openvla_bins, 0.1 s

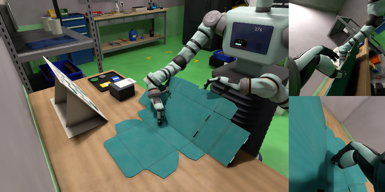R 75 119 843, 7 96 27, 11 27 -96, 0, tips 11 37 102, 18 39 104, 3 42 105. L 292 -21 779, -57 52 64, 71 70 6, 45, tips 13 -10 104, 18 -68 105, 4 -68 105. Base. Camera 1355, -4 -85 -52

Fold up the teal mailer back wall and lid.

128 128 128 128 128 128 0 128 129 128 128 128 128 128 128 128 133 133 134 128 128 128 139 128 128 128 128 128 128 128 128 128 128 128 128
